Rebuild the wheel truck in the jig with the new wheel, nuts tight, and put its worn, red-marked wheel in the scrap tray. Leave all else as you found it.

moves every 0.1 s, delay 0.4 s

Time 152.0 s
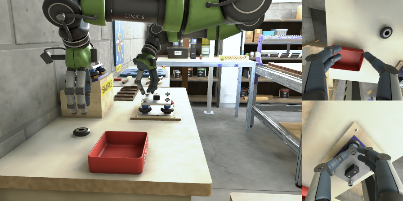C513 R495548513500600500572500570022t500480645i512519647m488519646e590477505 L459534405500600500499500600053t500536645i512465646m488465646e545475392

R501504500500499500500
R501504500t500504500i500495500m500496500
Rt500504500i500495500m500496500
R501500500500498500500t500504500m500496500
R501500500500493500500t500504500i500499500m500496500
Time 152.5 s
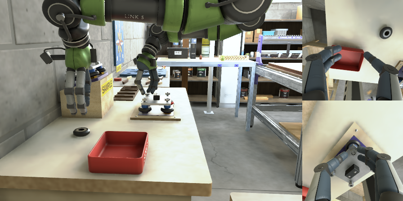C513 R495548513500600500572500569021t500481645i512518647m488519646e591477505 L458534405500600500499500600053t500536645i512465646m488465646e545475392

R502500500500475500500t500504498i500496498m500497498
R502500500500455500500t500509496i500491496m500493497
R502500500500440500500t500511494i500489495m500491496
R502499500499433500500i500491496
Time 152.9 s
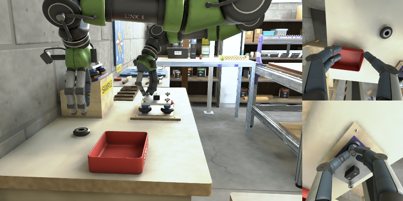C513 R495549513500600501572500570011t500486645i512513647m488514647e591477505 L459534405500600500499500600053t500536645i512465646m488465646e545475392

R503499500499432499500t500512494i500491496m500492497
R503498500499431499500t500512495
R503498501500432499500i500491497m500492497
R503498501500432499500
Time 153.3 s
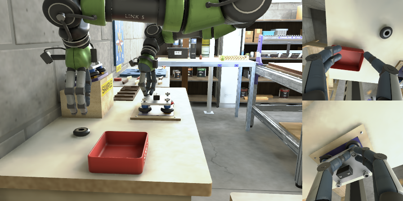C513 R495549513500600501537499593007t500487644i512511646m488512646e584473508 L459534405500600500499500600053t500536645i512465646m488465646e545475392

R503498501500432499500
R503498501500431499500
R503498502500431499500
R502498502501431499500
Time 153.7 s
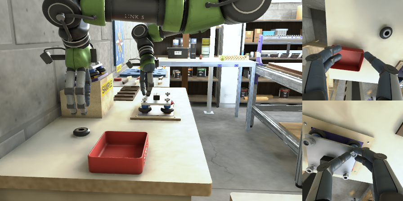C513 R496549513499600500459499591006t500487644i512510645m488511645e568464510 L458534405500600500499500600053t500536645i512465646m488465646e545475392

R502498502501431500500
R502498502501431500500
R502499502501431500500
R501499502501431500500
